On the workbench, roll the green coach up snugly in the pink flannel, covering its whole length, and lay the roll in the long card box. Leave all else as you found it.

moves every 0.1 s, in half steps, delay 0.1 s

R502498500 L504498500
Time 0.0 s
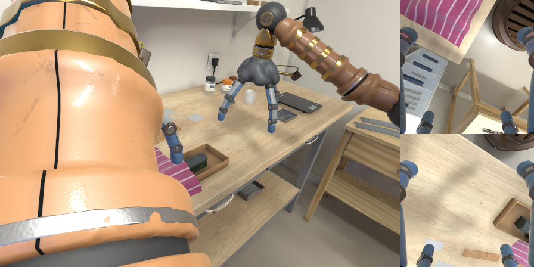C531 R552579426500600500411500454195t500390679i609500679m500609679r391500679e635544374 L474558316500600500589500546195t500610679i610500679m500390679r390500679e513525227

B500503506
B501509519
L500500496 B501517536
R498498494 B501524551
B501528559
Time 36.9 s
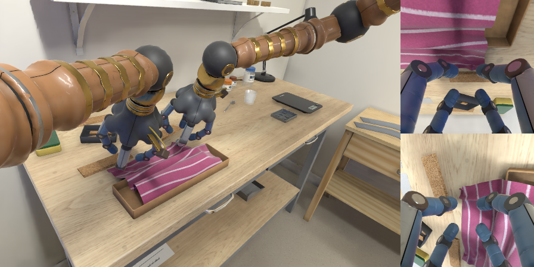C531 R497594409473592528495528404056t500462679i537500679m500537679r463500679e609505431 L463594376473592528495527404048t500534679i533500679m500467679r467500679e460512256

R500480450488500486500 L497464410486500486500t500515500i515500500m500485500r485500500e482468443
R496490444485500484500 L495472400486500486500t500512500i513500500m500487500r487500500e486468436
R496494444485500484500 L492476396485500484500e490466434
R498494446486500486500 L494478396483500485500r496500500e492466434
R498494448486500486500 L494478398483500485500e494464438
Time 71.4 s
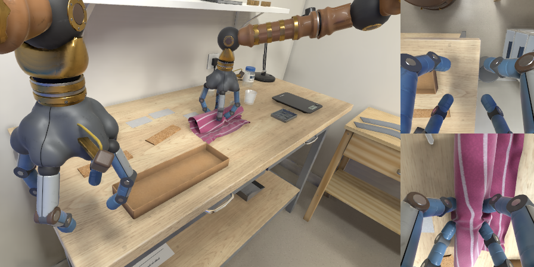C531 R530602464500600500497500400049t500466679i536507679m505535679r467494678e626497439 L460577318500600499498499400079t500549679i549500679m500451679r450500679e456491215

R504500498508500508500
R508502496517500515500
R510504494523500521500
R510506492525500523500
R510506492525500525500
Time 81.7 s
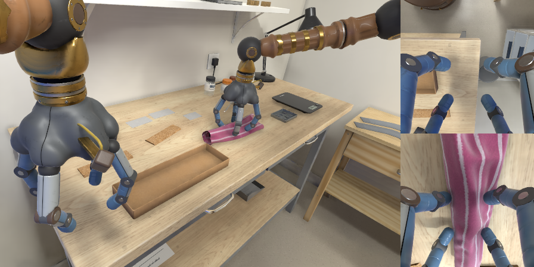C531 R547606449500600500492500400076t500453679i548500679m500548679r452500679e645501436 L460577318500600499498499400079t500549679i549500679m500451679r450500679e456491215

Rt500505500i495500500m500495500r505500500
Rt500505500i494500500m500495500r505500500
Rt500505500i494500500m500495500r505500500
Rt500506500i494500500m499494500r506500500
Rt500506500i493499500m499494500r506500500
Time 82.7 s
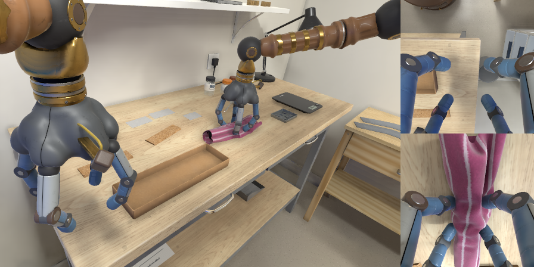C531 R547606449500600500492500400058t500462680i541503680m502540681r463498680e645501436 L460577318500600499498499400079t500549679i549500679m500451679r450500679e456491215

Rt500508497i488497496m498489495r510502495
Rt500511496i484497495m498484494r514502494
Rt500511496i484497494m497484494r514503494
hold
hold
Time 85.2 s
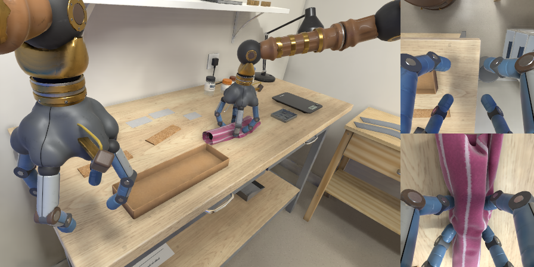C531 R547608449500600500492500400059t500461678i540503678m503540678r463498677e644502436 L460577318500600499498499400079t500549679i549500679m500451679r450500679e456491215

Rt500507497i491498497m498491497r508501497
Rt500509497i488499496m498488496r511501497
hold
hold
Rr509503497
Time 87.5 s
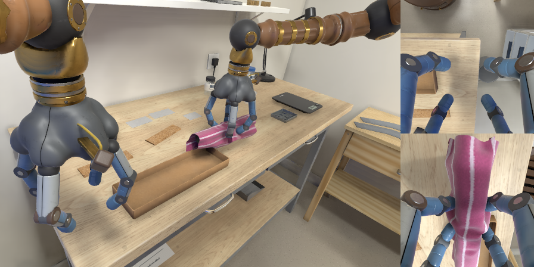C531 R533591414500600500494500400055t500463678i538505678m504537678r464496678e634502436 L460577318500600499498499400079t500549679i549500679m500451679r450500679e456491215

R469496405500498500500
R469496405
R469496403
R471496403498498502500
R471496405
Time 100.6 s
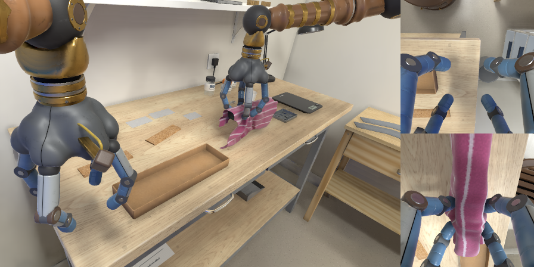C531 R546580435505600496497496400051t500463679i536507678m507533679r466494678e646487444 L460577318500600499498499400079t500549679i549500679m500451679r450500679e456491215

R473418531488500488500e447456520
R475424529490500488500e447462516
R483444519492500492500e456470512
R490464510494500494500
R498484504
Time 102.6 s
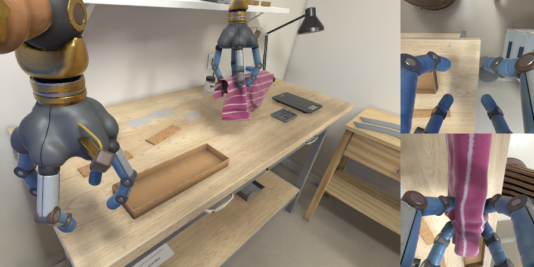C531 R539560442514598485496485401050t500463679i535507678m507533679r466494678e633474449 L460577318500600499498499400079t500549679i549500679m500451679r450500679e456491215

hold
hold
hold
hold
hold
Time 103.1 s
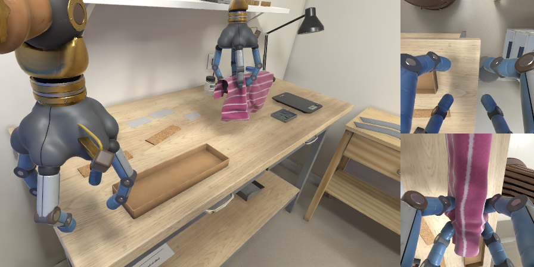C531 R539560442514598485496485401050t500463679i535507678m507533679r466494678e633474449 L460577318500600499498499400079t500549679i549500679m500451679r450500679e456491215

hold
hold
hold
hold
hold
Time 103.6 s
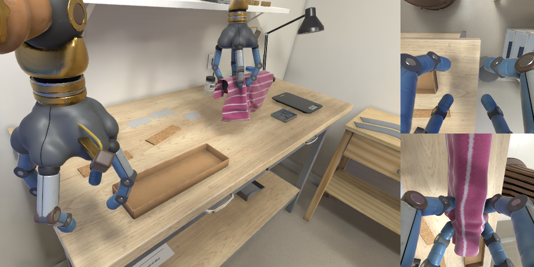C531 R539560442514598485496485401050t500463679i535507678m507533679r466494678e633474449 L460577318500600499498499400079t500549679i549500679m500451679r450500679e456491215

hold
hold
R504498500502504500500
R504498502504512500500
R504498504504522502500
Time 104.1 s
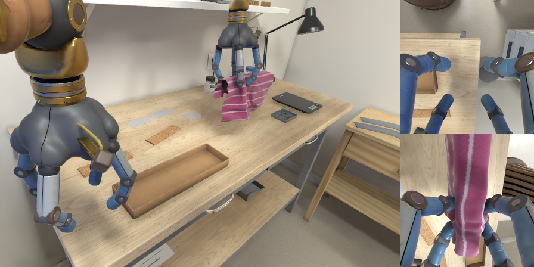C531 R539560442514598485493486401050t500463679i535507678m507533679r466494678e633474449 L460577318500600499498499400079t500549679i549500679m500451679r450500679e456491215

R504498506506528502500
R506498508508532502500
R506498508508536502500
R504498508508536502500
R504498508506536502500e510506498
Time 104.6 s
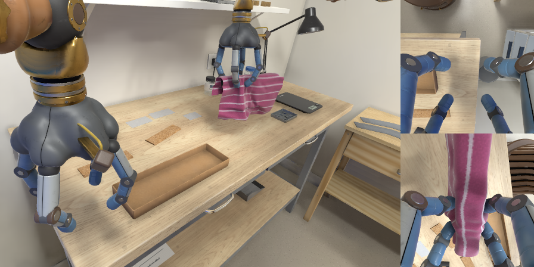C531 R540560445508599488464492407050t500463679i535507678m507533679r466494678e637477448 L460577318500600499498499400079t500549679i549500679m500451679r450500679e456491215

R504498510508536502500e512504498
R504498510508536502500e510506498
R504498508508536502500e510506498
R506498508508534502500
R506498506506534502500
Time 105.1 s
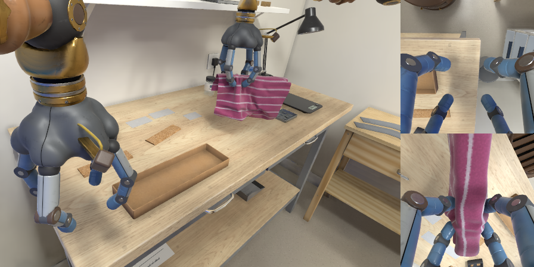C531 R540560448503600494434497425050t500463679i535507678m507533679r466494678e642479448 L460577318500600499498499400079t500549679i549500679m500451679r450500679e456491215

R504498508506536502500
R504498508506536502500
R504498510506536500500
R504498510506536500500
R504498510504536500500
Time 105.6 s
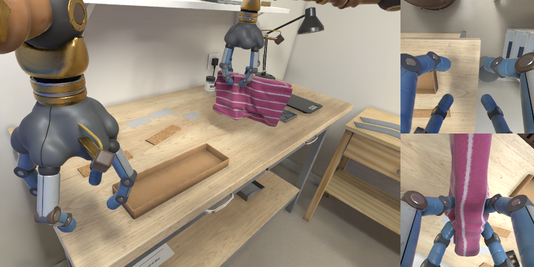C531 R541560451501600499412500452050t500463679i535507678m507533679r466494678e645482446 L460577318500600499498499400079t500549679i549500679m500451679r450500679e456491215

R504498512502536500500e498506498
R506498514502536500500e498506498
R506498514500536500500e498510496
R504498514500536500500e496512494
R502498514500536500500e494510496
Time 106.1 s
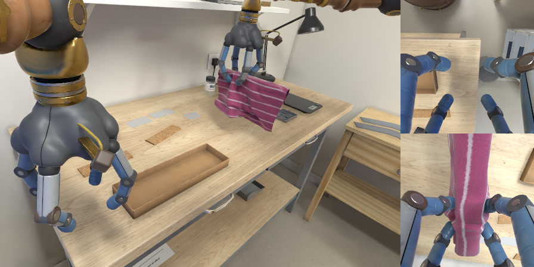C531 R542560454500600500401500485050t500463679i535507678m507533679r466494678e646485445 L460577318500600499498499400079t500549679i549500679m500451679r450500679e456491215

R504500514500536500500
R504500514500536500500
R504498514500536500500
R504496512500536500500
R504498512502536500500
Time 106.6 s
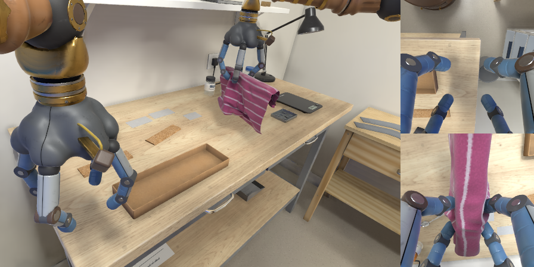C531 R542560459500600500402500521050t500463679i535507678m507533679r466494678e646489443 L460577318500600499498499400079t500549679i549500679m500451679r450500679e456491215

R504498514502536500500e492508496
R504498514500536500500e492504498
R502500512500536500500i485493494
R502500512500536500500
R502500514500536500500
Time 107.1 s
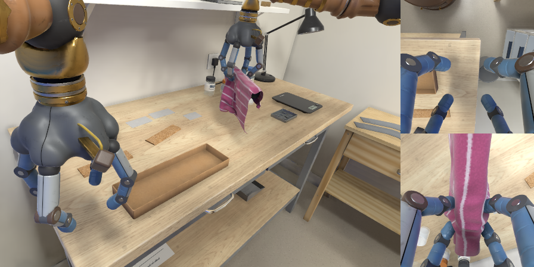C531 R543560463500600500416500554050t500463679i535507678m507533678r466494678e645491441 L460577318500600499498499400079t500549679i549500679m500451679r450500679e456491215

R502500514500536500500
R502500512500536500500
R500500512500536500500e488508496
R500502512500536500500e488506498
R500502512502538500500e490508496
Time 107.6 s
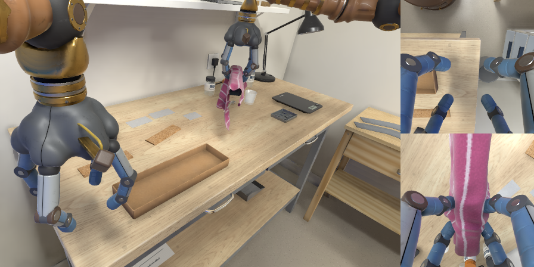C531 R543561467501600500440501580050t500463679i535507678m507533678r466494678e644495440 L460577318500600499498499400079t500549679i549500679m500451679r450500679e456491215

R500500512502538500500e490510494
R502500512500536502500e488510494
R502502512500536502500e488510494
R502502512500536500500e486508496
R500500512500536500500
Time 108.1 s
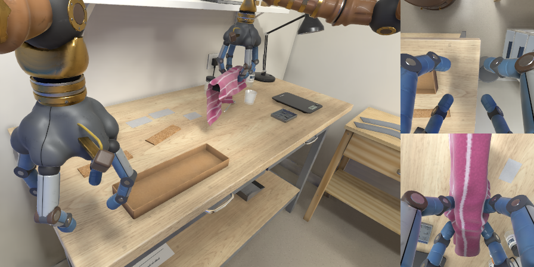C531 R543562471500600500472500596050t500463679i535507678m507533678r466494678e642498438 L460577318500600499498499400079t500549679i549500679m500451679r450500679e456491215

R500502510500534500500
R506510504500530500500
R514520494502526500500
R527534479502516502500
R537548465500508502500e531534473
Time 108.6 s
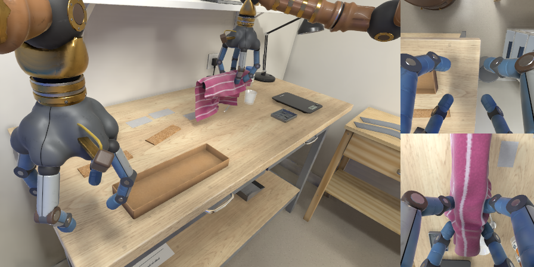C531 R544566471500600500501500600050t500463679i535507678m507533678r466494678e641502436 L460577318500600499498499400079t500549679i549500679m500451679r450500679e456491215

R543556458e537534471
R545560456
R546562452
R546558452
R546556452e537530461
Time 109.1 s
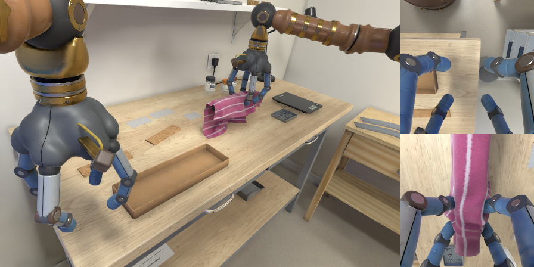C531 R556582460500600500503500600050t500463679i535507678m507532678r466494678e653514425 L460577318500600499498499400079t500549679i549500679m500451679r450500679e456491215

R546554452e537526463
R544548452e535526461
R543544456e531524463
R531544467e521518471
R517544481
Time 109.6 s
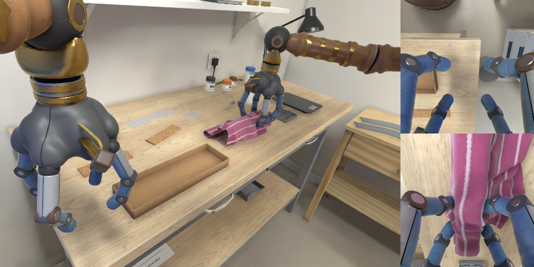C531 R567597447500600500503500600050t500463679i535507678m507532678r466494678e665522413 L461577318500600499498499400079t500549679i549500679m500451679r450500679e456491215

R506542496
R496538506
R494528506
R496516504500500500500
hold
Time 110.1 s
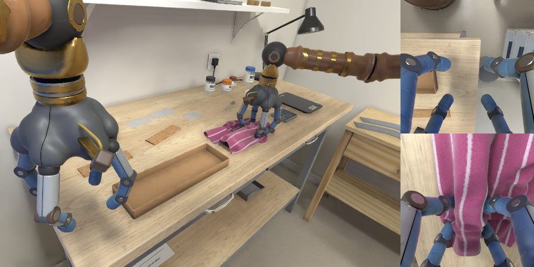C531 R567607447500600500503500600050t500463679i535507678m507532678r466494678e664525409 L460577318500600499498499400079t500549679i549500679m500451679r450500679e456491215

hold
R502498500
hold
hold
hold
R500486502
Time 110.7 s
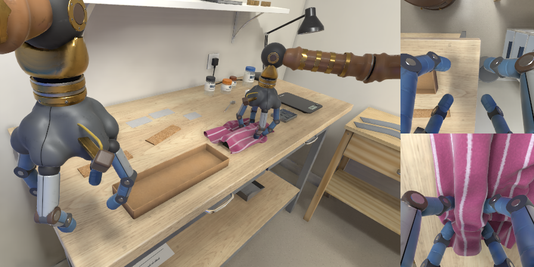C531 R567608447500600500503500600050t500463679i535507678m507532678r466494678e663525409 L460577318500600499498499400079t500549679i549500679m500451679r450500679e456491215

R496472504
R490450510e491482524
R487432516e487476534
R481422521e481474537
R477422523e475472539
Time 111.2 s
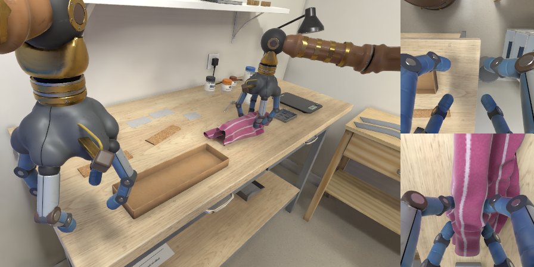C531 R564595451500600500503500600049t500463679i535507678m507532678r466494678e663522414 L460577318500600499498499400079t500549679i549500679m500451679r450500679e456491215

R473422529e467468543
R467426535e462466545
R461432541e454462548
R458434546e448458548
R454436550e444456548
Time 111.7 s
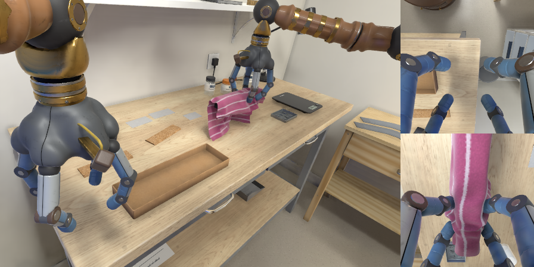C531 R555575461500600500503500600049t500463679i535507678m507532678r466494678e654513425 L460577318500600499498499400079t500549679i549500679m500451679r450500679e456491215

R452440552e441454544
R456450548e443458538
R459462543e449462530
R467484537e455474520
R473502529e460484511
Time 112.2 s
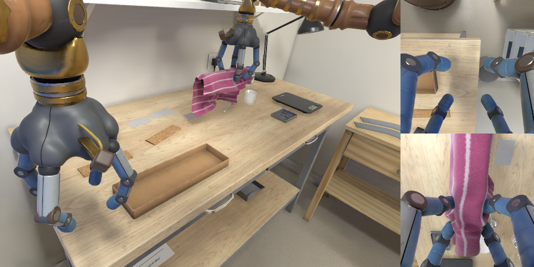C531 R542562474501600499503501600049t500463679i535507678m508532678r466494678e640501436 L460577318500600499498499400079t500549679i549500679m500451679r450500679e456491215

R485518517
R496526506
R510530492
R521532479
R533530467
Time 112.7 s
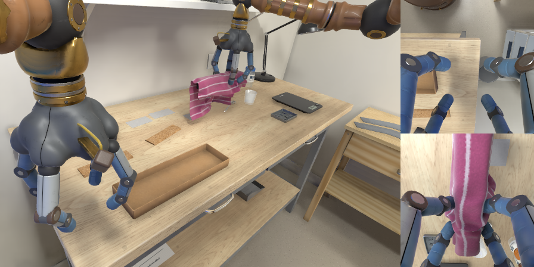C531 R540569477500600500503500600049t500463679i535507678m508532678r466494678e635501436 L460577318500600499498499400079t500549679i549500679m500451679r450500679e456491215

R541526459e537526481
R544522454e541524479
R546520452e541528475
R546522452e541530471
R546526452e539528469
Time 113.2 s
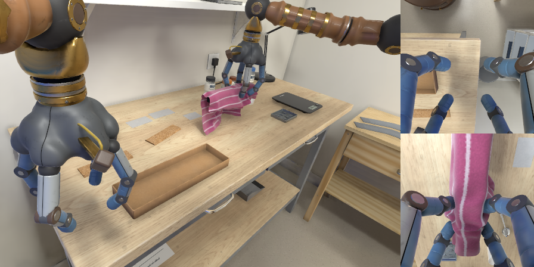C531 R551576465500600500503500600049t500463679i535507678m508532678r466494678e648510429 L461577318500600499498499400079t500549679i549500679m500451679r450500679e456491215

R544528452e537526469
R545530456e535526467
R543534456e535526465
R543536456e533522465
R541538457e533522465
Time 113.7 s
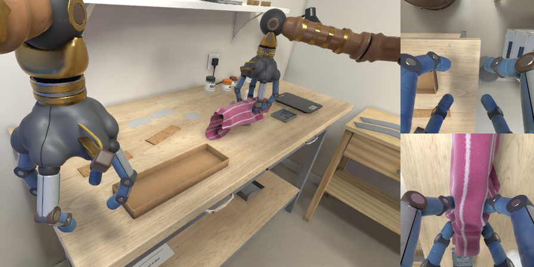C531 R562585452500600500503500600049t500463679i535507678m508532678r466494678e660518419 L460577318500600499498499400079t500549679i549500679m500451679r450500679e456491215

R539538461e531520465
R537542461e529518467
R535542465
R523542475
R514542488
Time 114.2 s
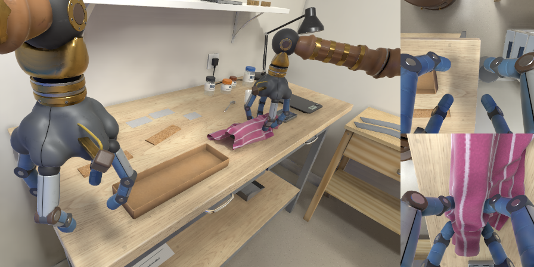C531 R572597442500600500503500600049t500463679i535507678m508532678r466494678e670523408 L460577318500600499498499400079t500549679i549500679m500451679r450500679e456491215

R502542500
R494536508
R492526506
R496516504
hold
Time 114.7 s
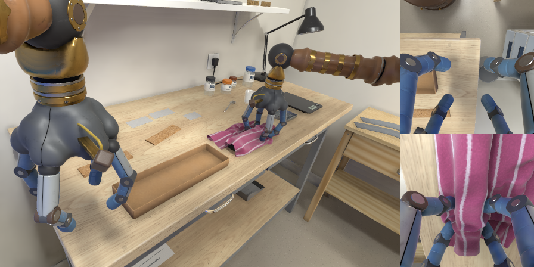C531 R571607443500600500503500600049t500463679i535507678m508532678r466494678e668526406 L460577318500600499498499400079t500549679i549500679m500451679r450500679e456491215

R502500498
R502498498
hold
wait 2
Ri485496494r514504494
Rt500508497i489496496m493490496r511504496
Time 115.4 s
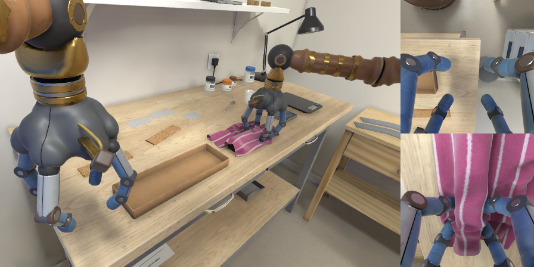C531 R571608443500600500503500600049t500463679i535507678m508532678r466494678e668526405 L460577318500600499498499400079t500549679i549500679m500451679r450500679e456491215

Rt500501499i498496499m493500499r501504499
Rt500495500i507492501m496509501r492507501
Rt500494500i508492501m493510501r491508501
Rt500495500i508492500m493509500r492507501
Rm496505500r494504500
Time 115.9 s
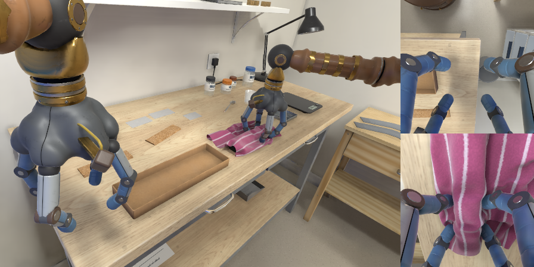C531 R571608443500600500503500600063t500458679i541501679m502540679r459499679e668526405 L460577318500600499498499400079t500549679i549500679m500451679r450500679e456491215

Rt500500499i501499500m499501500r498501500
Rt500501500i499501500r501499500 Lt500498500i498500500m500502500r502500500
R502492500i500502500m501499500r500499500 L508498508t500492500i492500500m500508500r508500500
R502482500t500503499i496501498m501495498r505499498 L517496519t500487500i488500500m500512500r513500500
R502464500t500507498i491501497m501490497r510500497e500488514 L531494539t500489500i488500500m500512500r512500500
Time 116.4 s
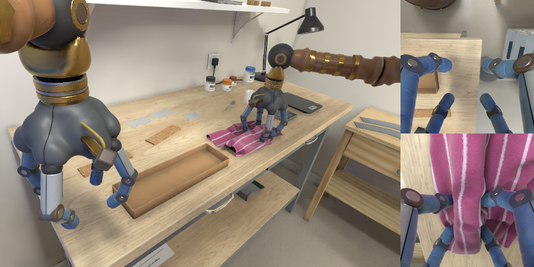C531 R571606443500600500503500600065t500457679i543500679m500543679r456500679e668526406 L461577320500600499498499400069t500544679i545500679m500455679r455500679e456492216

R500448504t500506498e501484520 L546492558t500496498i494500498m500506498r506500498
R495444520t500503499i496500499m500496499r504500499e491482528 L554490570t500498500i499500500m500502500r502500500
R489448538t500494501i506500502m500508502r493500502e481478537 L559488574t500499500i498500500m500502500r502500500
R482454557t500494502i507500503 L559488576t500495499i494500498m500506498r506500498
R479458573r494500502 L559490576t500499500i499500500m500501500r501500500
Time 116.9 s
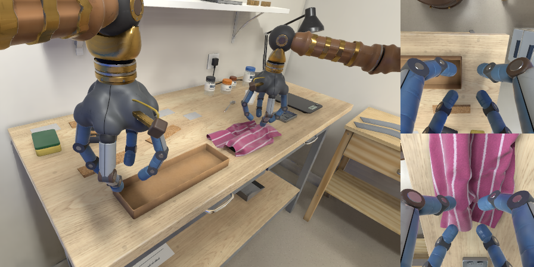C531 R569593449500600500503500600059t500460678i539500677m500538678r461500677e668522411 L475574337500600499498499400052t500535679i536500679m500464679r464500679e453497234

R477462577 L557492574t500499500i499500500m500501500r502500500
R477464573e460464549 L555494574t500501501i502500501m500498501r498500501e501518592
R482470555e469468539 L553496574e503514592
R489480534502498500500 L551498574e509514592
R496490514502470502500 L547500574e513514588
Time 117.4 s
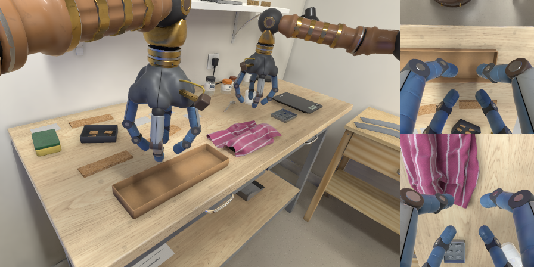C531 R563584468501600499503501600065t500457679i542500679m500543678r457500679e658513424 L490573359500600499498499400049t500534679i535500678m500466678r465500679e453503259

R500494502502432502500 L543504575e515510586
R502496498502414500500 L541508575e517506583
R500498498500410500500 L537510575e521504581
R500498498500410500500 L535510575e525504579
R500498496500410500500 L535510575e527500579
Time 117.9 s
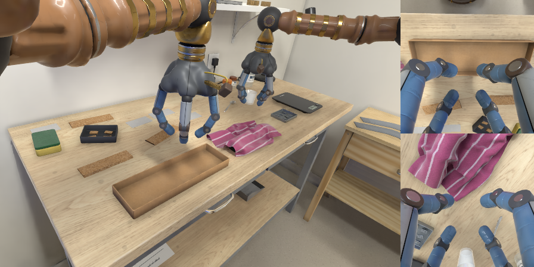C531 R563584469501600500438500578066t500457679i542500679m500543678r457500679e660504431 L501575380500600498498498400050t500534679i535500678m500465678r465500679e458505284

R500496496498410500500 L535510575e529496579
R502496496498412500500 L535510575e531494577
R502498496500412500500 L535510575e533494575
R500498496500410502500 L535508575504502502500e537492575
R500496498500410500500 L535508575e539488575
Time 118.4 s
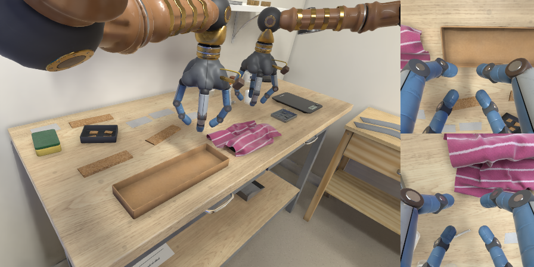C531 R563584469501600500400501503066t500457679i542500679m500543678r457500679e661493438 L512579402500600498498498400050t500534679i535500678m500465678r465500679e467504306

R500496498500410500500 L535508577e543486575
R500496496500410500500 L535510575504500500500e547484572
R500496496500412500500 L535510575e550482570
R500496496500412500500 L533508573e552482568
R500498496500410500500 L530506569e554482564
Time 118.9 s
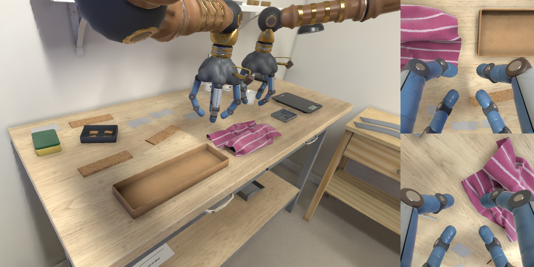C531 R563584469500600501433500425066t500457679i542500679m500543678r457500679e660482443 L522582424500600498498498400050t500534679i535500678m500465678r465500679e480500327

R500498496500410500500 L522504553e546484548
R500496498500414500500 L513502532e531488531
R500496496500442500500 L504498514
hold
R500498494500498500500
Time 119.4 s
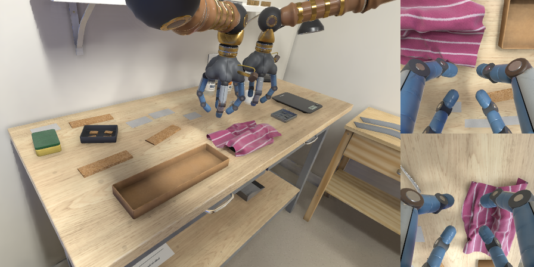C531 R563584469500600500497500400066t500457679i542500679m500543678r457500679e658474446 L527583435500600499498499400050t500534679i535500678m500465678r465500679e490497338

hold
hold
hold
hold
R498496496 L496498494
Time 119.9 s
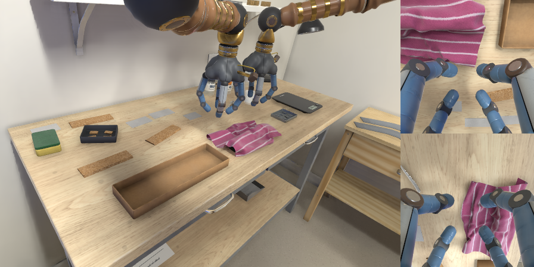C531 R563584469500600500497500400066t500457679i542500679m500543678r457500679e658474446 L527583435500600500498500400050t500534679i535500678m500465678r465500679e489497338

hold
hold
hold
hold
R502510494t500504500i495500500m500496500r504500500 L504510498
R506524490t500505500r505500500 L506524498
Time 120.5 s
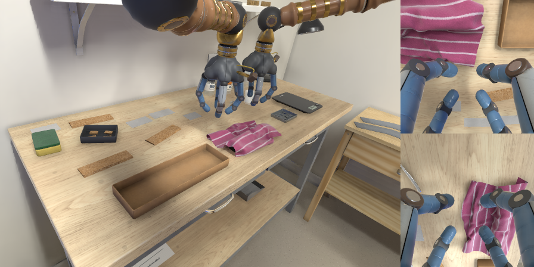C531 R563583469500600500497500400066t500457679i542500679m500543678r457500679e658474446 L526583435500600500498500400050t500534679i535500678m500465678r465500679e489497338

R509542484t500505500i495500500m500496500r505500500 L510544496500502500500
R513558480500500500500t500504500i496500500m500496500r505500500 L512560496
R513566478m500496500 L512568496
R513564478t500503499i495500498m500496499r504500498 L512564498e534516511
R510554486t500501500i499500500m500499500r501500500 L508554496e528510511
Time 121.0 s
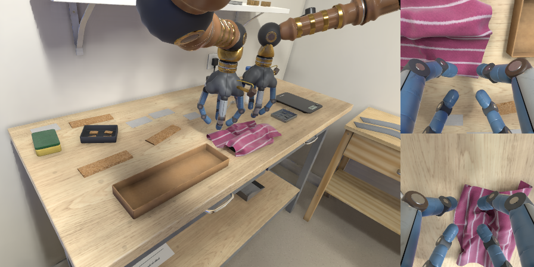C531 R565597465500600500497500400053t500464679i536500679m500537679r464500679e658482443 L529597435500600499497499400050t500534679i535500678m500465678r465500679e495502338

R506542490m500499500 L504542498
R502532494m500500501 L502532498
R500526496 L502526496
R500518496 L500518496
R500510496 L500510496
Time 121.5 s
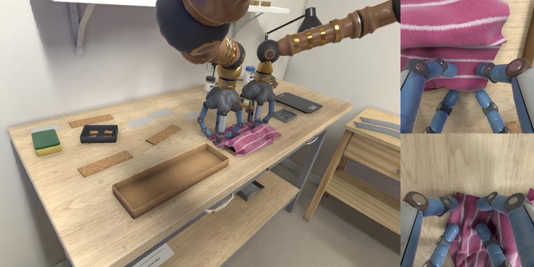C531 R567609464500600500497500400050t500465679i535500679m500535679r465500679e656489441 L530609435500600500497499400050t500534679i535500678m500465678r465500679e501505340

Lt500501500
Ri501500500 Li500500501
R500508498 Lr499501501
L500506496
Rt500502500i499500501m499498501r501500501 Lt500499501i498500501m500502501r501500501
R502504496t500505500i496500500m499496500r504500500 L502504496t500496501i496500501m500504501r504500501
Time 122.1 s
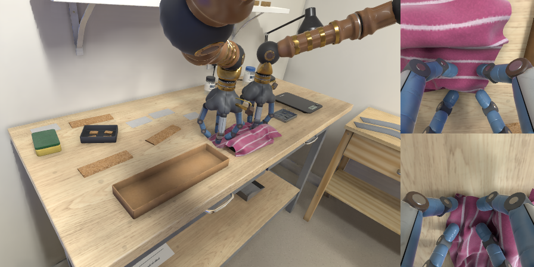C531 R567609464500600500497500400049t500466679i534500678m501534678r466500678e656490440 L530609435500600500497500400050t500534678i534500679m500465678r466500678e502505340

Rm500496500 L502502496t500496500i495500500m500505500
R502502494t500505500i496500500m500495500r504500500 L506504496t500494500i495500500m500506500r505500500
R502502490t500505501i497500501r503500501 L508504494t500495500i495500500m500506500r505500500
R502502488t500505500i496500501m500496501r503500501 L510502494t500495500i495500500m500506500r504500500
R502502486t500505500i496500501m500496501r504500501 L510502494t500495500i495500500m500506499r504500500
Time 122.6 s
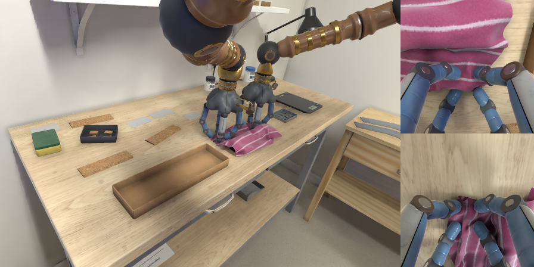C531 R567609463500600500497500400035t500473679i529500679m500528679r471500679e656490440 L531609435499600500497500400034t500526679i527500679m500473679r472500679e502505340

R502504486t500506499i495501500m500495500r504500500 L510502494t500495500i495500500m500506499r504500500
R502504488t500505500i495501500m500495500r505501500 L510502494t500495500i496500500m500505500r504500500
R500502488t500505500i495501500m500496500r504501500 L508502496t500496500i496500500m500504500r504500500
R500502488t500505500i496501500m501496500r504501500 L508502496t500496500i496500500m500505500r504500500
R502502490t500505500i496500501m501496501r504501501 L508502496t500496501i496500501m500505500r504500501
